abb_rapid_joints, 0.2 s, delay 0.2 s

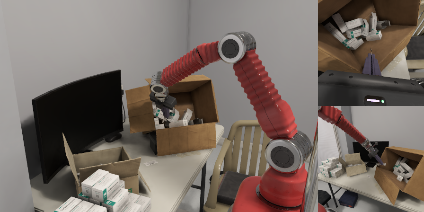R joints 15 28 95 -47 48 -64, 613 -316 947, 12 -60 -79, -96 12 -24, 2. Camera 47 1011 1490, 39 -86 -32, -91 -42 0
MoveAbsJ [15.1,28.2,95.4,-47.3,48.4,-63.7], vmax, fine, tool0;
g_MoveTo 1.6;

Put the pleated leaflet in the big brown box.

MoveAbsJ [21.9,35.4,91.0,-51.0,42.0,-54.2], vmax, fine, tool0;
g_MoveTo 0.2;
